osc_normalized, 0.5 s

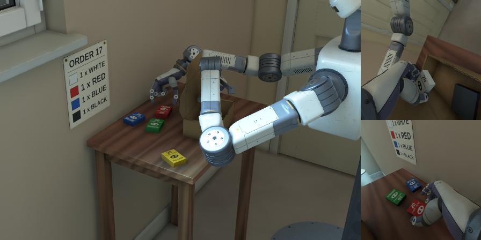R 686 127 56, -30 56 -78, 88 47 0, 46, tips 15 5 124, 15 88 125, 6 44 74, -10 40 66, -22 39 59. L 505 90 101, 45 -8 -89, 18 98 0, 30, tips 15 -15 124, 15 -76 126, 6 -45 63, -10 -42 56, -22 -42 51. Base. Camera -253 1604 927, 44 -76 -48, -86 -51 2

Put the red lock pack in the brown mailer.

[0.003, -0.001, -0.222, 0.000, 0.000, 0.000, 0.10, 0.000, 0.007, 0.000, 0.000, -0.006, 0.000, 0.000, 0.000, 0.000, 0.000, 0.000, 0.000, 0.000, 0.000, 0.000, 0.010, 0.001, -0.441, 0.000, 0.003, 0.036, 0.70, 0.000, 0.000, 0.000, 0.000, 0.000, 0.000, 0.000, 0.000, 0.000, 0.000, 0.000, 0.000, 0.000, 0.000, 0.000, 0.000, 0.000, 0.000]
